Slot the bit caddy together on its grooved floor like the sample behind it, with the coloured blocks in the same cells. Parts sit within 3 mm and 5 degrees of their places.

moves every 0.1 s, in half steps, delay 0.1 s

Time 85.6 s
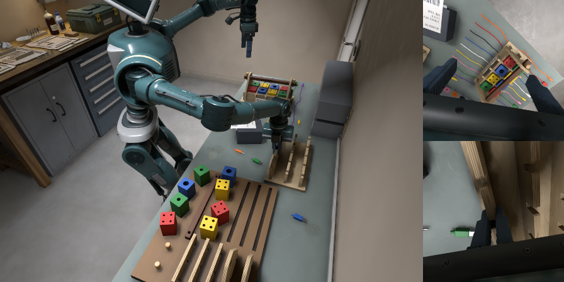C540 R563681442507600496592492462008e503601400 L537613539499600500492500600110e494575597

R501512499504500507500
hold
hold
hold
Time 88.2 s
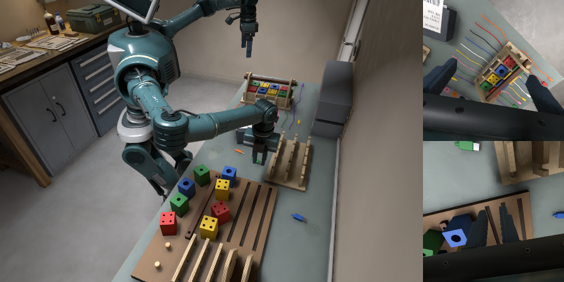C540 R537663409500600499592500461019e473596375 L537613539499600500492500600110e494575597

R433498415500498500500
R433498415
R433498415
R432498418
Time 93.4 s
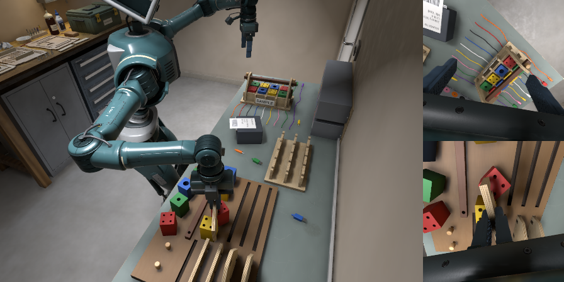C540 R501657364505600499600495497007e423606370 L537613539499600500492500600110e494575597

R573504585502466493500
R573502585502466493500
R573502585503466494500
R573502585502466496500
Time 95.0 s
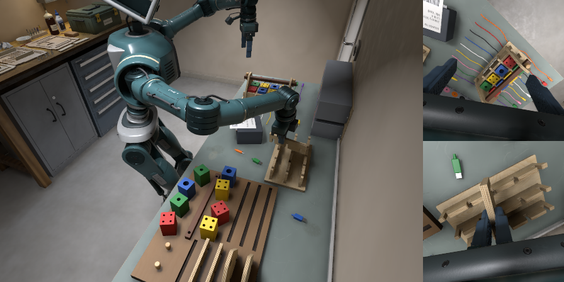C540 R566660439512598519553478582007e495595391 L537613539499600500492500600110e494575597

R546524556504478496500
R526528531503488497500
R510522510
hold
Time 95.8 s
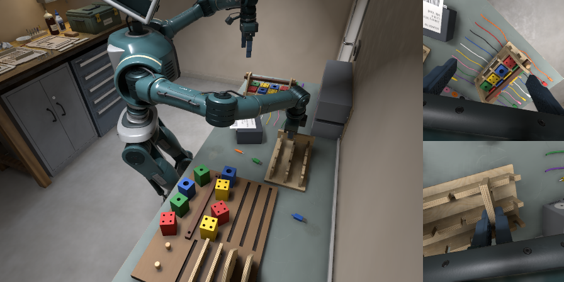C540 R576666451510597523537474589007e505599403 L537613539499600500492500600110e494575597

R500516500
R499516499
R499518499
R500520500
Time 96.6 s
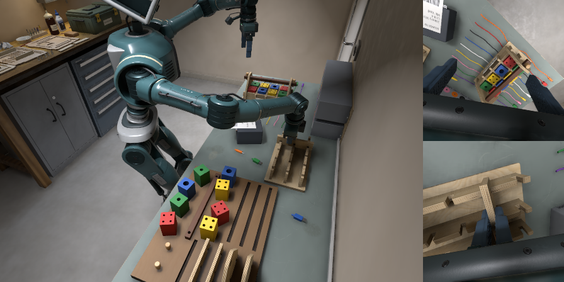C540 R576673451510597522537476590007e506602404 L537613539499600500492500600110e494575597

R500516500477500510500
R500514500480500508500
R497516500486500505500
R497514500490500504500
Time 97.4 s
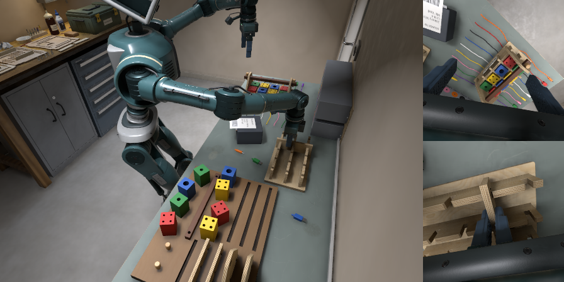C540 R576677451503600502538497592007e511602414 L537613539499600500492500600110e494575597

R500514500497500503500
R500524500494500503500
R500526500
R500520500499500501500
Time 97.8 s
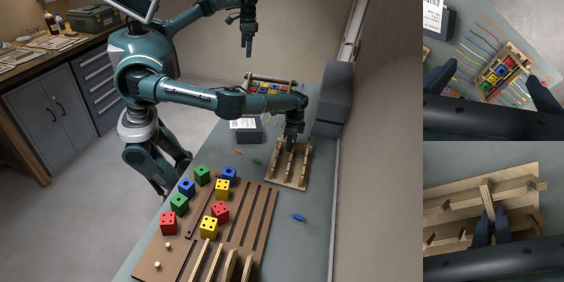C540 R576680451501600499538500592007e512603416 L537613539499600500492500600110e494575597

R500510500
R500506500500500500512
Re501492501
hold
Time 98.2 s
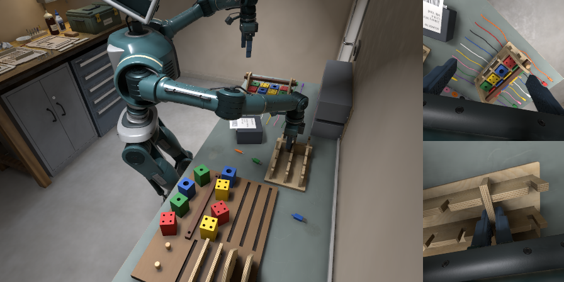C540 R576681451501600499538501592013e512604417 L537613539499600500492500600110e494575597

hold
R500496500
R500486500
R500472500
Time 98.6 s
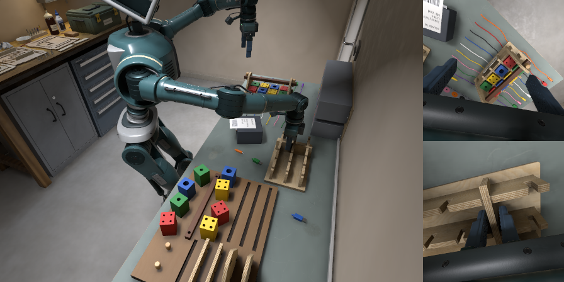C540 R576680451501600499538501592019e512603417 L537613539499600500492500600110e494575597

R499460499
R497454494500502500500
R482458478500510500500
R469464458500516500500
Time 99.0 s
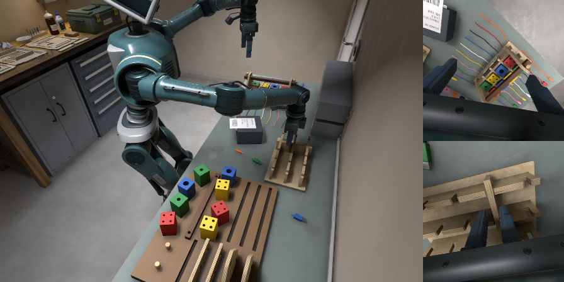C540 R576672450501600499540500592019e512599415 L537613539499600500492500600110e494575597

R452476433500524500500
R439486420500530500500
R435492415501534501500
R437494414500534503500
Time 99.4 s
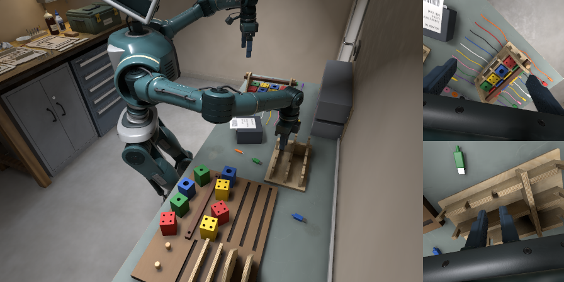C540 R564667435501600499557500582019e503594400 L537613539499600500492500600110e494575597

R437496414500534503500
R435496413500532500500
R435496413500532500500
R435494413499534501500
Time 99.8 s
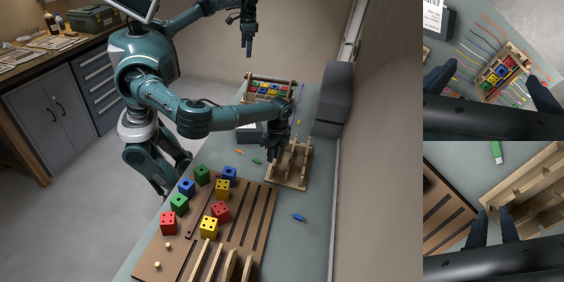C540 R550666416501600499575500566019e487594384 L537613539499600500492500600110e494575597

R435494415500534503500
R435496415501532501500
R437494414500532500500
R437494414499534501500
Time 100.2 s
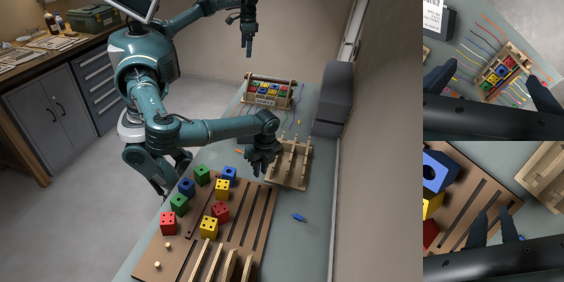C540 R536665398500600500589500545019e469596373 L537613539499600500492500600110e494575597

R437496414499534501500
R437496414500532500500
R435494413500532500500
R435494413500534500500e424524497
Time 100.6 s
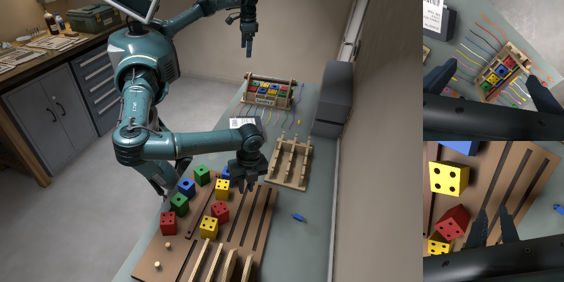C540 R522664379500600500598500521019e450600368 L537613539499600500492500600110e494575597

R437494414499534501500e431524499
R437496414500534503500e438524503
R435496415501532501500
R437496414500532500500
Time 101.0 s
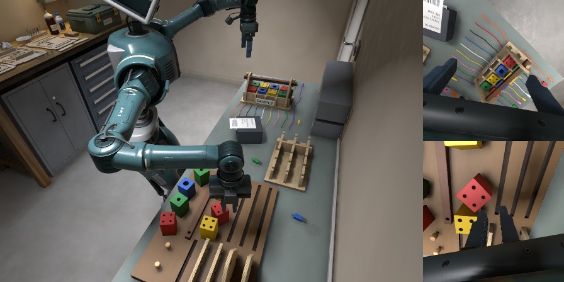C540 R508663361499600500600501495019e435605368 L537613539499600500492500600110e494575597

R435500413499534501500
R438508416499532501500
R445522426500528500500e473510506
R454536439500524500500e483514505
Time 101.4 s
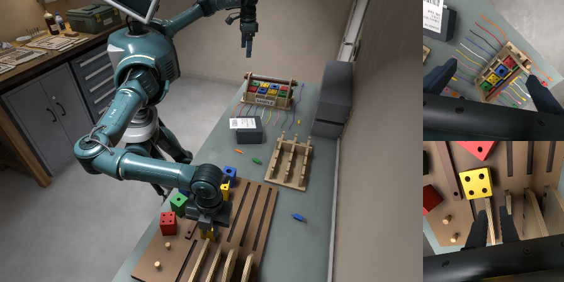C540 R494664342499600500596501472019e425608370 L537613539499600500492500600110e494575597

R473538462497514500500
R489532485497506500500
R497518497
hold
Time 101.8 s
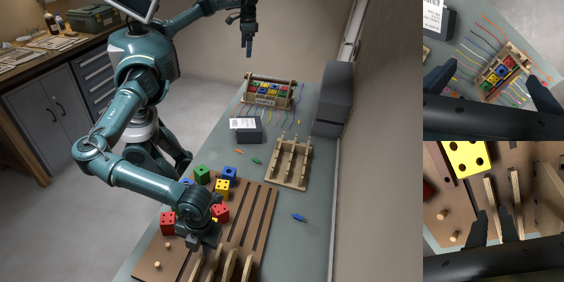C540 R488671336499600500593501463019e422610370 L537613539499600500492500600110e494575597

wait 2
R500500500
R500508500
R500522500
R501534501501500499500
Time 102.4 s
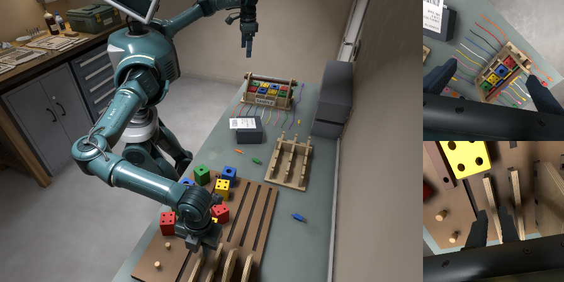C540 R489671335499600499593500463019e422609370 L537613539499600500492500600110e494575597

R500542500
R499538499
R500526500
R501512501
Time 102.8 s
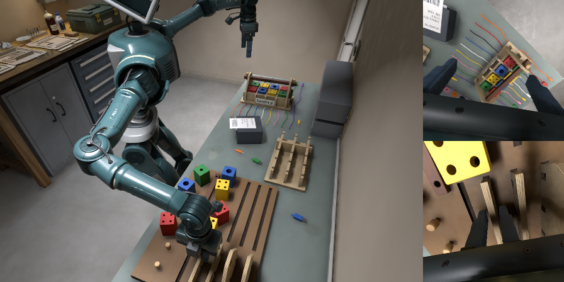C540 R488680335500600500593500463019e423609370 L537613539499600500492500600110e494575597

R500504500
Re499508501
R500500500500500500480
R500500500
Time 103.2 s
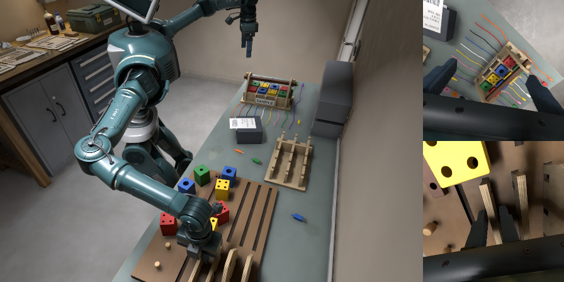C540 R488681336500600500593500463019e424610370 L537613539499600500492500600110e494575597

hold
hold
hold
hold
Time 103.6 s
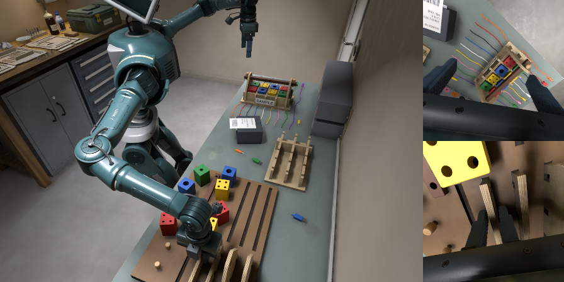C540 R488681336500600500593500463014e423610370 L537613539499600500492500600110e494575597

hold
hold
R500498500
R500486500
R500470500
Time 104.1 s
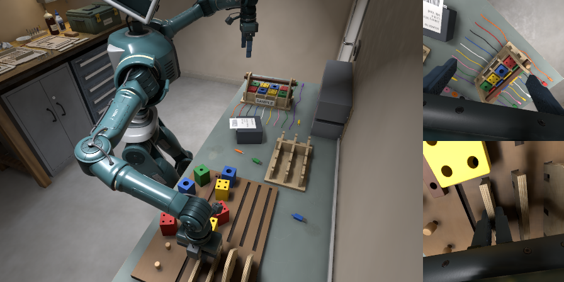C540 R488681336500600500593500463007e423610370 L537613539499600500492500600110e494575597

R501446501
R505424506500496500500e493496501
R511408515500492500500e501498499
R519402523500488500500e510492496
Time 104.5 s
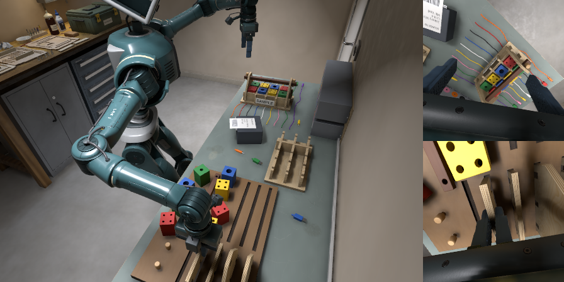C540 R489670336500600500593500464007e422609370 L537613539499600500492500600110e494575597

R531406537500482500500e521490494
R542418548500476500500e531492493
R554434562499470499500
R561452572499466499500
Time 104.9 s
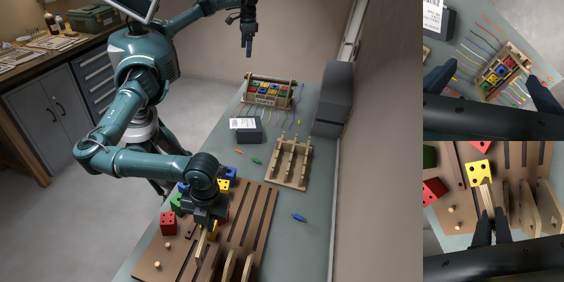C540 R496650343501600500597499476007e425608369 L537613539499600500492500600110e494575597

R564470575501464499500
R564484575501462499500
R564498575500462497500
R564504575500464497500
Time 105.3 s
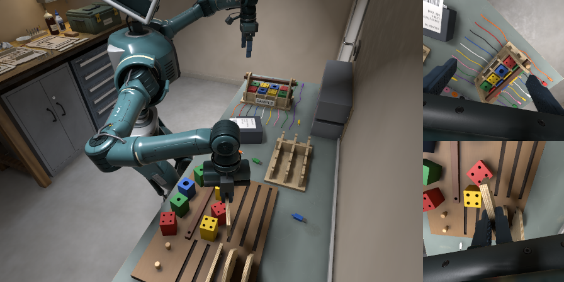C540 R509643359502600500600498503007e435604368 L537613539499600500492500600110e494575597

R565510576501464499500
R565516576501462499500
R565520576503462497500
R562520576502464496500
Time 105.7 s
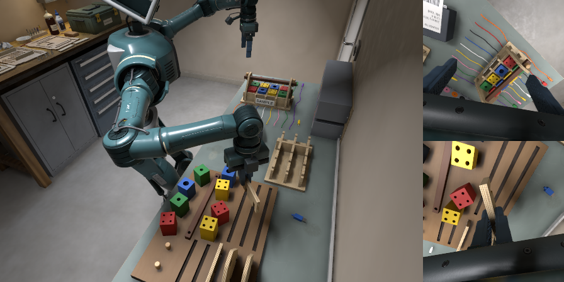C540 R523645376502600501595497531007e447600368 L537613539499600500492500600110e494575597

R562522576500464497500
R562522576501462499500
R564522575503462497500e573480525
R564522575503464497500
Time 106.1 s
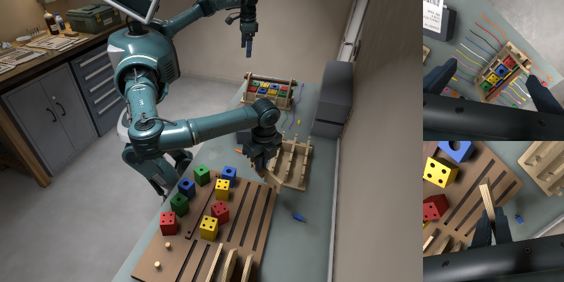C540 R537650392503600503583496556007e462597371 L537613539499600500492500600110e494575597

R565520576502464496500
R564524575501462499500
R564522575501462499500
R561524575501464499500
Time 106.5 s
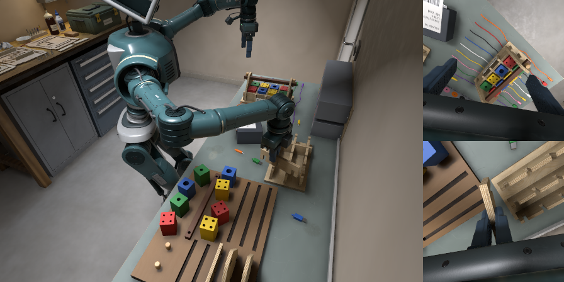C540 R551655408504600505564494577007e479594378 L537613539499600500492500600110e494575597

R558530572503466497500
R553536563503470497500
R534536540501482499500
R515532516499492499500
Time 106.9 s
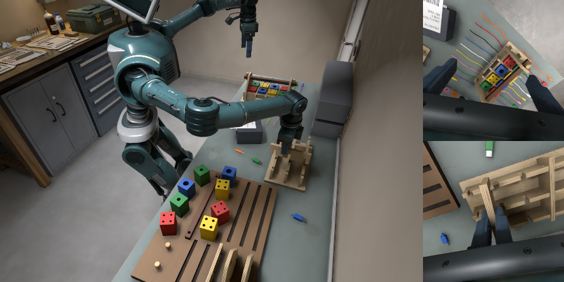C540 R564661423503600507542492590007e494596389 L537613539499600500492500600110e494575597

R504518504
hold
hold
hold
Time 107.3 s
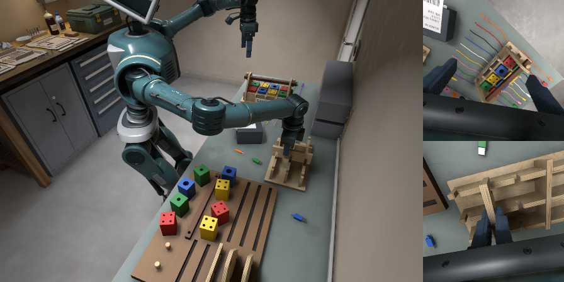C540 R566666426503600507539492592007e496598392 L537613539499600500492500600110e494575597

R500508497503498500500
R500518497
R500526497
R500528500
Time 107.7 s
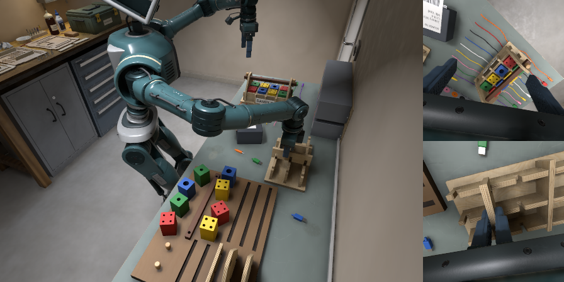C540 R566668425503600508538491592007e496598392 L537613539499600500492500600110e494575597

R499528501
R497530500
R497530500499500501500
R497528500494500503500
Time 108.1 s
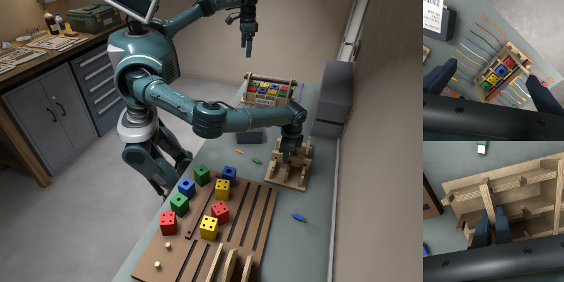C540 R566673425503600508538491592007e497601392 L537613539499600500492500600110e494575597

R499522499493500504500
R499520499493500504500
R499516499494500503500
hold
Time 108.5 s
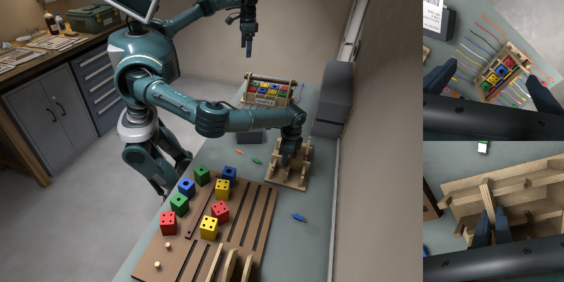C540 R566677426501600504538496592007e498602394 L537613539499600500492500600110e494575597

hold
R499518499496500501500
R497528500493500501500
R497532500494500503500
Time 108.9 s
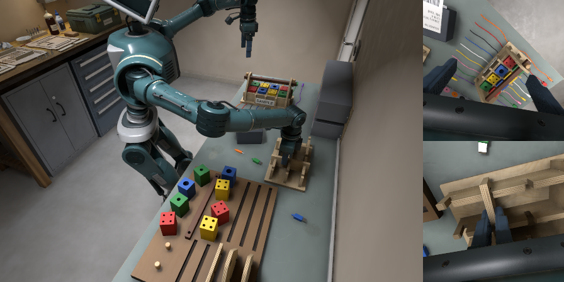C540 R566678426501600502538498592007e499602395 L537613539499600500492500600110e494575597

R500526500
R499512499e503498503
R499506499500500500512
R499504499
